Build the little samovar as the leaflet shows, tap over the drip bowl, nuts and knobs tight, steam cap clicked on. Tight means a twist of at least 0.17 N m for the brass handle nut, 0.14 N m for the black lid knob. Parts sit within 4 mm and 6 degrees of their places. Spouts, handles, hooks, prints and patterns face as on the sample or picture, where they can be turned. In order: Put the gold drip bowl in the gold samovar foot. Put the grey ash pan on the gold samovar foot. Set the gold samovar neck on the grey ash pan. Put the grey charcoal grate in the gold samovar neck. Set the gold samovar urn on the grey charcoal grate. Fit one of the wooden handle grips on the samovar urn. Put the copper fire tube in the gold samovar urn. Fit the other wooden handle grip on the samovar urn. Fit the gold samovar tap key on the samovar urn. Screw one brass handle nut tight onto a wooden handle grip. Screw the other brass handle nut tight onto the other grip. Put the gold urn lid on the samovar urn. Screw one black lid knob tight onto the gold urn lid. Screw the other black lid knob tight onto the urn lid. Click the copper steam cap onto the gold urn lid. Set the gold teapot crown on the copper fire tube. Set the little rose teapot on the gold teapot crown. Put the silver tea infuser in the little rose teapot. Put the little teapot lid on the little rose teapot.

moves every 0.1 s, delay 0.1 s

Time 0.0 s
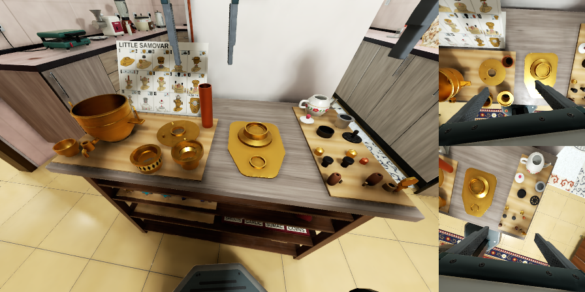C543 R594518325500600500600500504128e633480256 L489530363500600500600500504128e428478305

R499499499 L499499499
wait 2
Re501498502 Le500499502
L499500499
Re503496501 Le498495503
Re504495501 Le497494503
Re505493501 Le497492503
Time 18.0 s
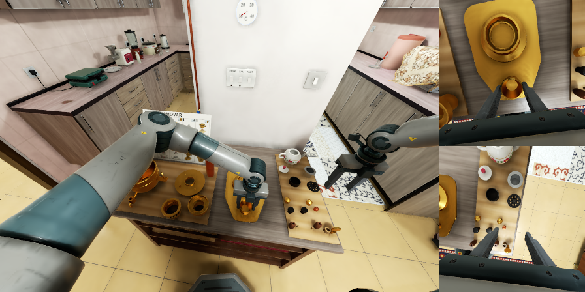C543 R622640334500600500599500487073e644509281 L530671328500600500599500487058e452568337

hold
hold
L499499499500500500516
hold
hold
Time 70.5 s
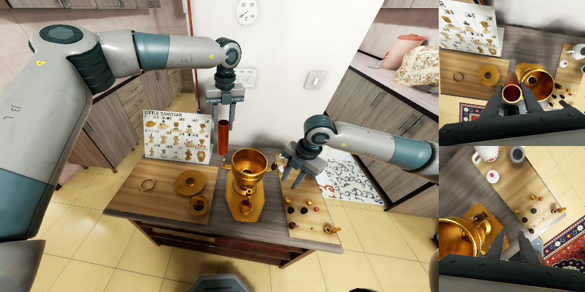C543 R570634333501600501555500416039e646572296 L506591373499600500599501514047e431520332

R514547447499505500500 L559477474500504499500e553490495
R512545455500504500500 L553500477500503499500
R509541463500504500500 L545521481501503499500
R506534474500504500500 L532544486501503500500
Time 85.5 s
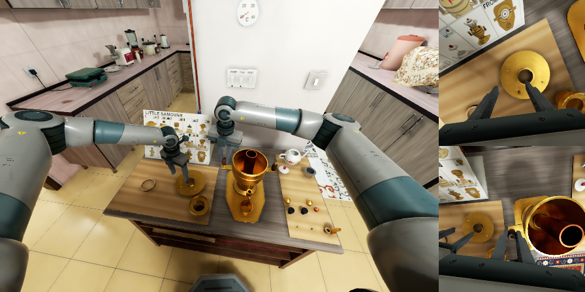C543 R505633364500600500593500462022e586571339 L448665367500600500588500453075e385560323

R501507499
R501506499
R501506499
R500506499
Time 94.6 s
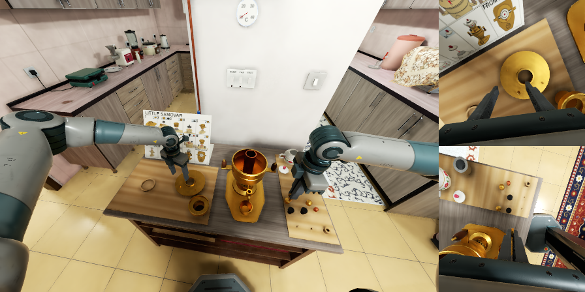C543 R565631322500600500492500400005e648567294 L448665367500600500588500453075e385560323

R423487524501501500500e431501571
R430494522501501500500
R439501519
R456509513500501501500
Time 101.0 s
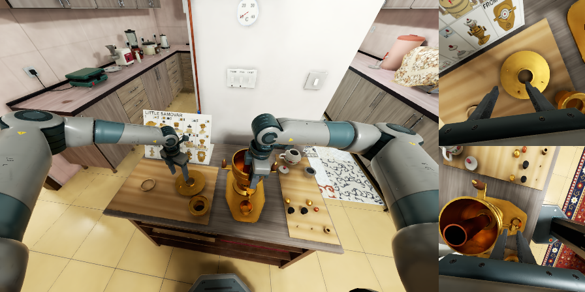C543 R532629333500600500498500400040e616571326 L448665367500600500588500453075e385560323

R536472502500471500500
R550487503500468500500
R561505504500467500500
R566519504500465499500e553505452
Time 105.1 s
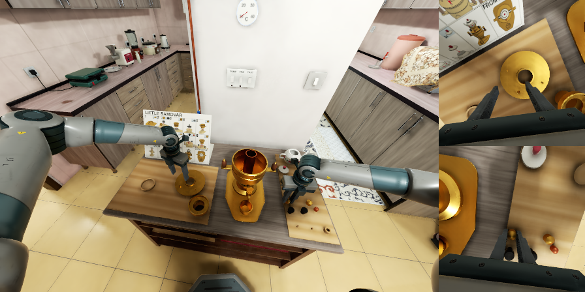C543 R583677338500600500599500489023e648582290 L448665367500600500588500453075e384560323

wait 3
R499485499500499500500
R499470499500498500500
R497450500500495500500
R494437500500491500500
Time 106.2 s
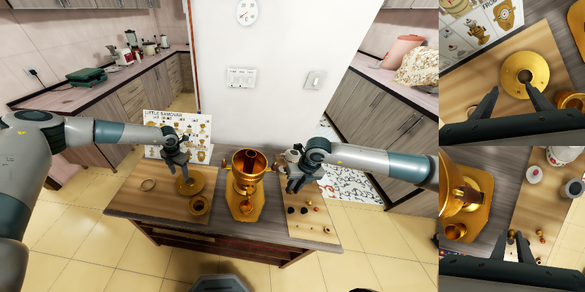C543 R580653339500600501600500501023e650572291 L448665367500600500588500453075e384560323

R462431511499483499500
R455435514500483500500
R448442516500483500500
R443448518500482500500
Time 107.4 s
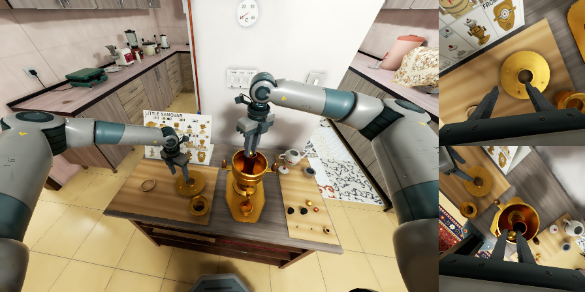C543 R528611357501600500583500555023e607556332 L448666367500600500588500453075e385560323

R440522519501484501500
R452527515501485500500
R469529510501487501500
R483526506501489501500
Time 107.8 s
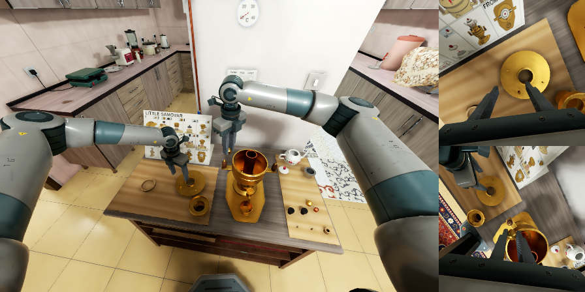C543 R507617364501600500572500569023e588559339 L448666367500600500588500453075e385560323

R493518502
hold
hold
hold
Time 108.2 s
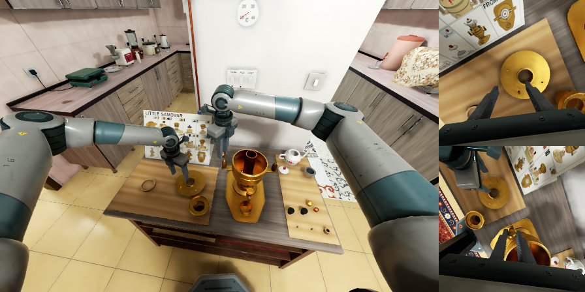C543 R503624366500600500565500576023e584563340 L448666367500600500588500453075e385560323

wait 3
R502499499
R503499499
hold
hold
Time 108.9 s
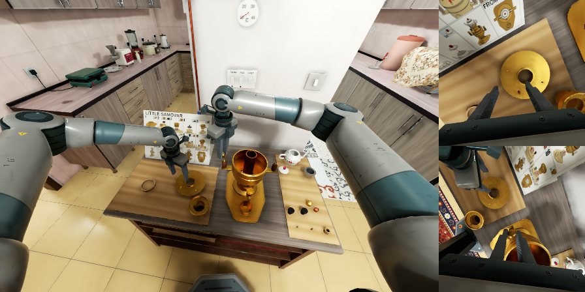C543 R503624366500600500565500576023e584563340 L448666367500600500588500453075e385560323

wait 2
R501500498
R502501497
R504503496
R505503495
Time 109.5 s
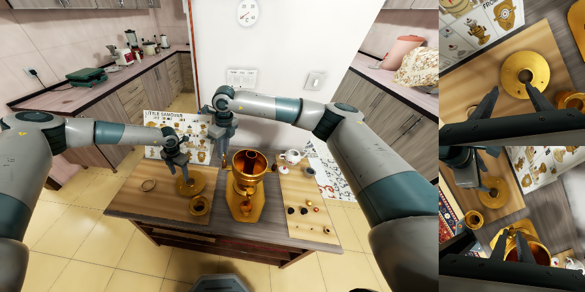C543 R503624366500600500565500576023e584563340 L448666367500600500588500453075e385560323

R505504495
R505504495
R504505496
R503505497
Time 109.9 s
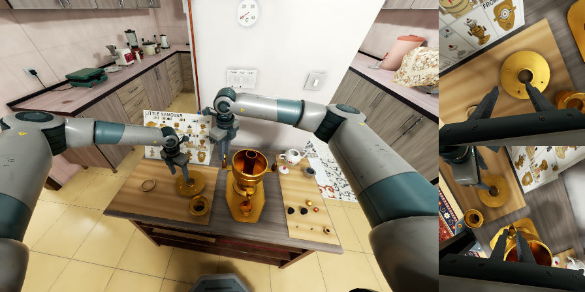C543 R505626364500600500565500576023e586564339 L448666367500600500588500453075e385560323

R501506498
R501506498
R500506498
R500506498
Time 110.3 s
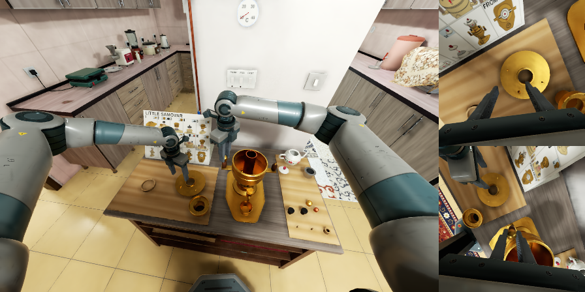C543 R505628364500600500565500576023e587565339 L448666367500600500588500453075e385560323

R501506499
R501507499
R501506499
R501499499
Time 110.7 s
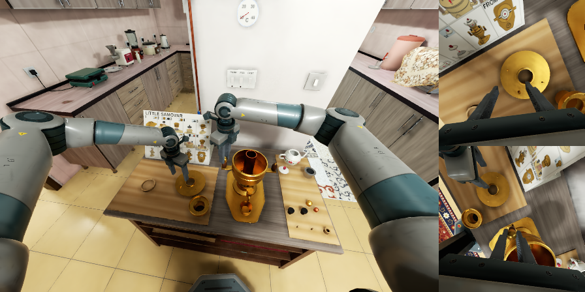C543 R505630364500600500565500576023e587566339 L448666367500600500588500453075e385560323

hold
hold
hold
hold
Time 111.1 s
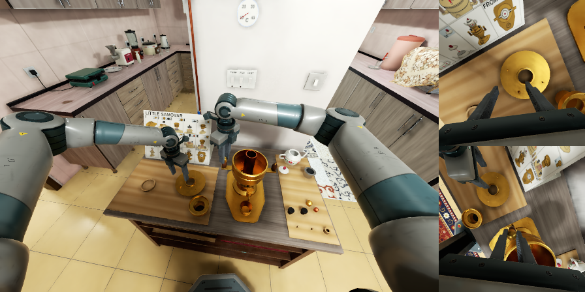C543 R505630364500600500565500576023e587566339 L448666367500600500588500453075e385560323

hold
R501499499500521500500
R501500499500543500500
R501500499500561500500
R501500499500568500500
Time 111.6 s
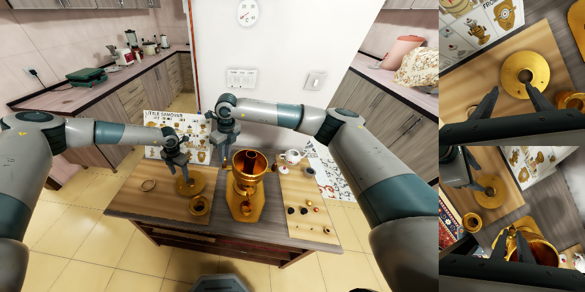C543 R505630364500600500577500563023e587567339 L448666367500600500588500453075e385560323

R501500499500570500500
R501500499500571500500
R501500499500571500500
R501500499500571500500
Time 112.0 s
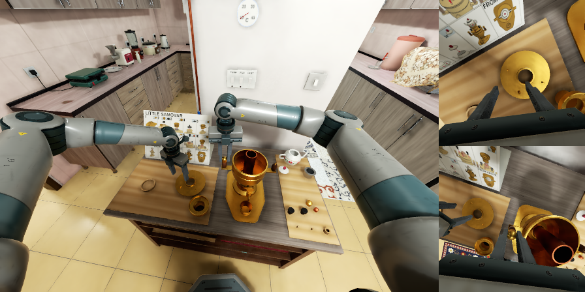C543 R505630364500600501600500493023e586569339 L448666367500600500588500453075e385560323

R501500499500571500500
R501500499500571500500
R501500499500571500500
R500500499500571501500
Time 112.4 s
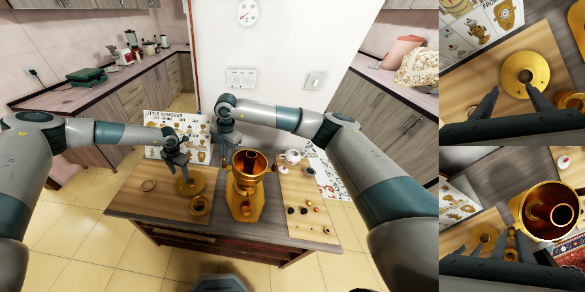C543 R505630364500600500566500425023e586571339 L448666367500600500588500453075e385560323

R500500499500572501500
R500500499500572500500
R500500499500571500500
R500500499501571500500
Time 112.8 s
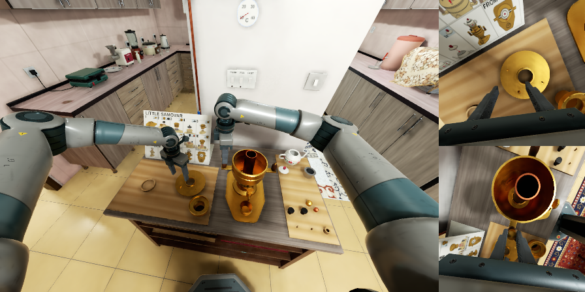C543 R505630364500600500493500400023e585573339 L448666367500600500588500453075e385560323

R500500499501571500500e502497500
R500500499501571500500
R500499499501571500500
R500500499501571500500
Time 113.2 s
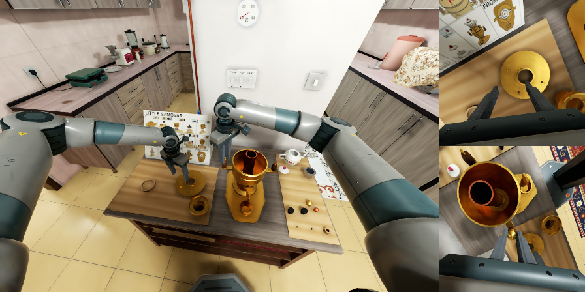C543 R505630364500600500425500434023e585573339 L448666367500600500588500453075e385560323

R500500499501571500500
R500500499501571500500e498503500
R500500499501571500500e500494501
R500500499501571500500
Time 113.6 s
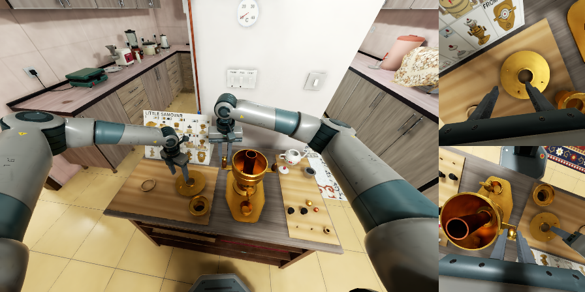C543 R505630364500600500400500506023e585575338 L448666367500600500588500453075e385560323

R501499499500572500500e499496501
R501500499500572500500
R501500499500571500500
R501500499500567500500
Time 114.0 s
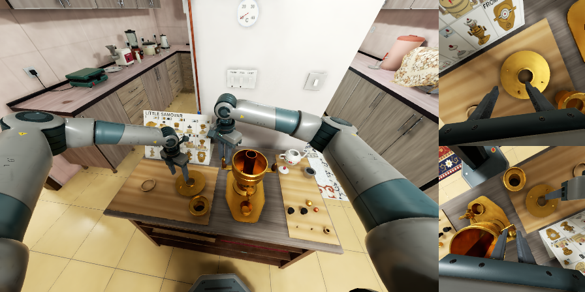C543 R505630364500600500434500575023e586574338 L448666367500600500588500453075e385560323

R501500499500549500500
R501500499500529500510
R501500499500512500509
R500499499500500500500
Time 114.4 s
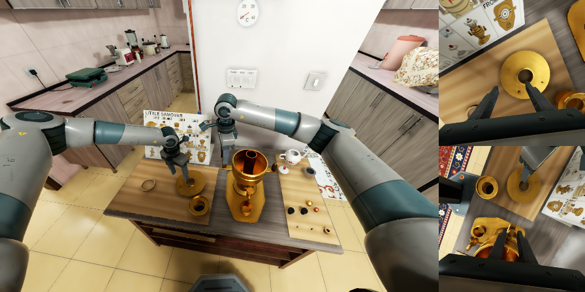C543 R505630364500600500487500599033e585575338 L448666367500600500588500453075e385560323

R500499499500478500500
R500499499500456500500
R501499499500438500500
R501498499500430500500
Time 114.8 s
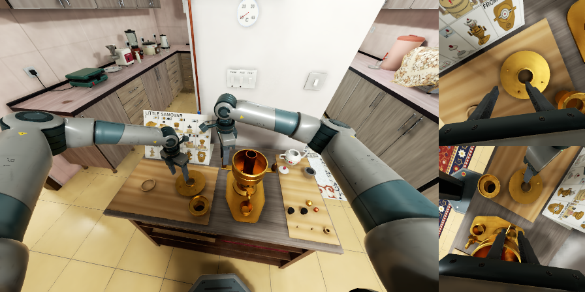C543 R505630364500600500472500596032e585575338 L448666367500600500588500453075e385560323

R501498499500428500500
R501498499500427500500
R501499499500426500500
R500499499500426500500
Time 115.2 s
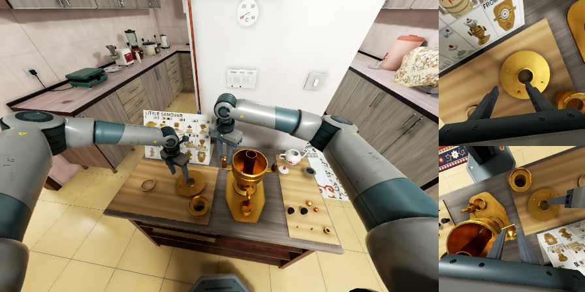C543 R505630364500600500413500549032e586572339 L448666367500600500588500453075e385560323

R500499499500426500500
R500499499500426500500
R501500498500426500500
R501499498500426500500
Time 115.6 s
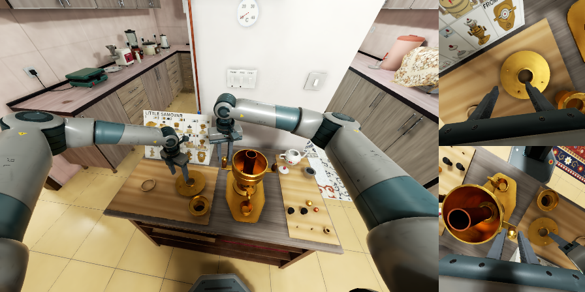C543 R505630364501600500405501470032e586570339 L448666367500600500588500453075e385560323

R501499499500427501500
R500499499500427500500
R501499499500426500500
R500499499500426500500
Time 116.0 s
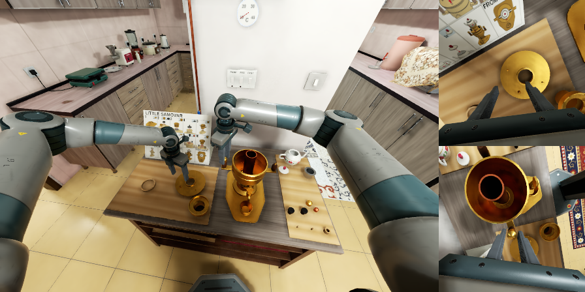C543 R505630364500600500456500410032e586568339 L448666367500600500588500453075e385560323

R500499499499426500500
R500499499499426500500
R501499499500426500500
R501499499500426500500
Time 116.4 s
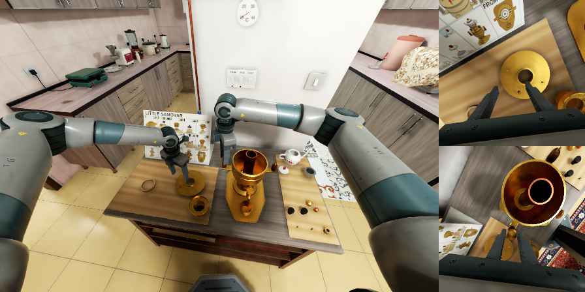C543 R505630364500600500535500406032e586566339 L448666367500600500588500453075e385560323

R501499499500426500500
R500498498500426500500
R500499498500427500500
R500499499500427500500
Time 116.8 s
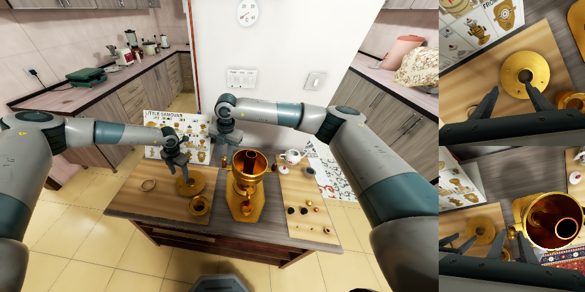C543 R505630364500600500592500461032e587565339 L448666367500600500588500453075e385560323

R501499499500426500500
R501499499500426500500
R501499499500426500500
R501499499500430500500
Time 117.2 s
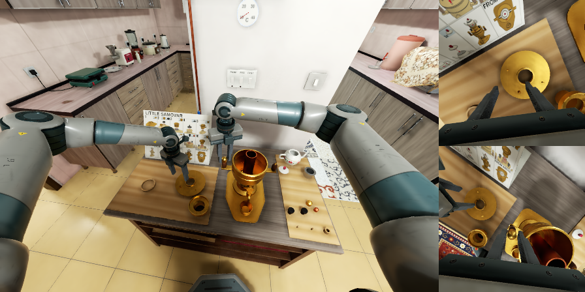C543 R505630364500600500592500540032e587564339 L448666367500600500588500453075e385560323

R500499499500449500500
R500499499500471500500
hold
R501499499501496500468
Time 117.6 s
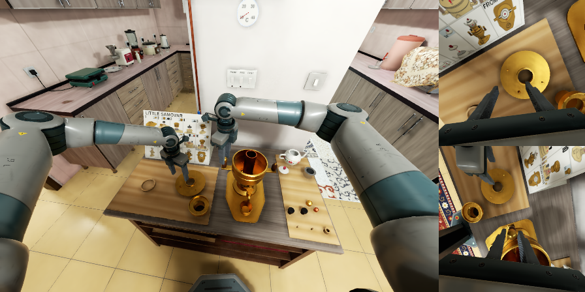C543 R505630364500600500551500586032e587563339 L448666367500600500588500453075e385560323

hold
hold
hold
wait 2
R501499499500523500500
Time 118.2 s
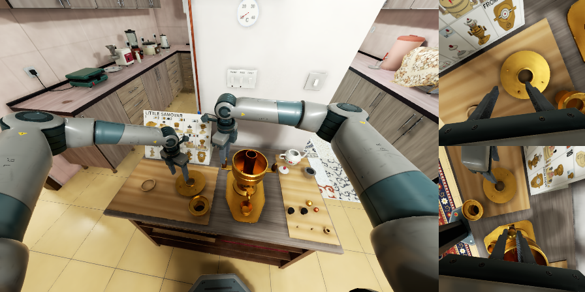C543 R505630364500600500548500588024e587563339 L448666367500600500588500453075e385560323

R501499499500545500500e499501500
R501499499500564500500
R501499499500570500500
R501499499500573500500
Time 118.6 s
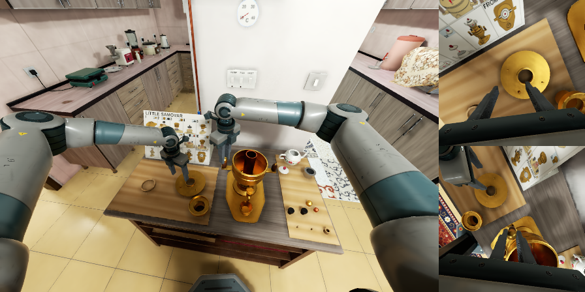C543 R505630364500600500576500565024e587563339 L448666367500600500588500453075e385560323

R501499498500573500500
R501499498500574500500
R501499498500574500500
R501499498500574500500
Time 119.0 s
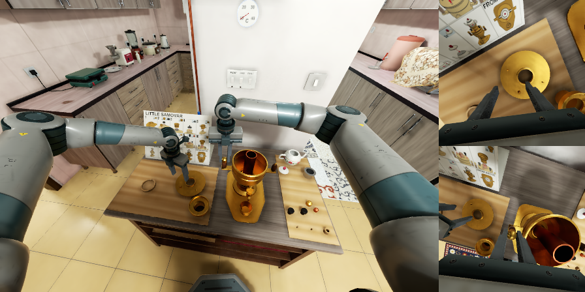C543 R505631364500600500599500490024e587565339 L448666367500600500588500453075e385561323

R500499498500574500500
R500499499500574500500
R500499499500574500500e496503501
R500499499500574500500
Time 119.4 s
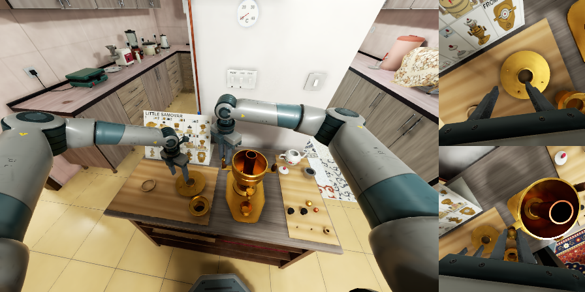C543 R505631364500600500561500421024e587567339 L448666367500600500588500453075e385560323

R500499499500574500500
R500499499500574500500
R500499499500574500500
R500499499500574500500
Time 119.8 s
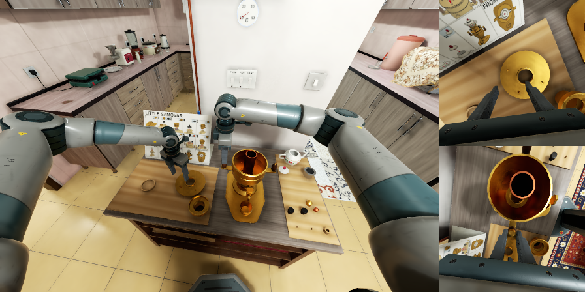C543 R505630364500600500484500401024e587567339 L448666367500600500588500453075e385560323

R500499499500574500500
R500499499500574500500
R500499499500574500500
R500499499500574500500
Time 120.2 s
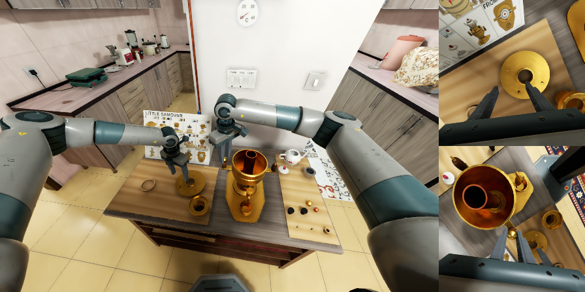C543 R505630364500600500417500444024e586569339 L448666367500600500588500453075e385560323

R500499499500573500500
R501499499500573500500
R501499499500574500500
R501499499500574500500
